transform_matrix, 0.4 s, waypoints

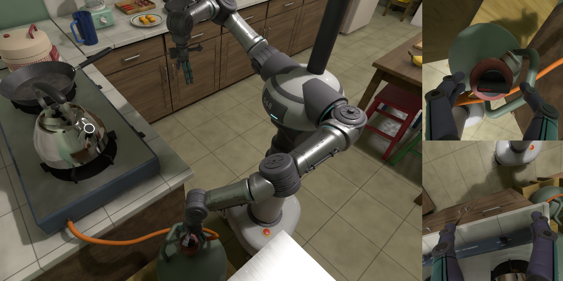R 307 -256 1038, 0 0 -100, 0 100 0, 83, tips 0 -50 96, 8 49 97, -8 49 97. L 484 170 758, 20 6 -98, 66 -75 9, 63, tips 0 38 96, 8 -37 97, -8 -37 97. Camera 577 479 1527, -32 -61 -73, -89 45 1
right matrix: -1.000 0.001 -0.001 0.307 0.001 1.000 0.000 -0.256 0.001 0.000 -1.000 1.038; gripper: 0.083; thumb: 0.000 -0.050 0.096; index: 0.008 0.049 0.097; middle: -0.008 0.049 0.097
left matrix: 0.726 0.658 0.200 0.484 0.662 -0.748 0.057 0.170 0.187 0.091 -0.978 0.758; gripper: 0.063; thumb: 0.000 0.038 0.096; index: 0.008 -0.037 0.097; middle: -0.008 -0.037 0.097

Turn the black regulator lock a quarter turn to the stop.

right matrix: -1.000 0.005 0.003 0.308 0.005 1.000 0.008 -0.256 -0.003 0.008 -1.000 1.036; thumb: 0.000 -0.046 0.096; index: 0.008 0.046 0.097; middle: -0.008 0.046 0.097
left matrix: 0.504 0.847 0.166 0.484 0.860 -0.510 -0.010 0.171 0.077 0.148 -0.986 0.765; gripper: 0.036; thumb: 0.000 0.025 0.096; index: 0.008 -0.020 0.097; middle: -0.008 -0.019 0.097
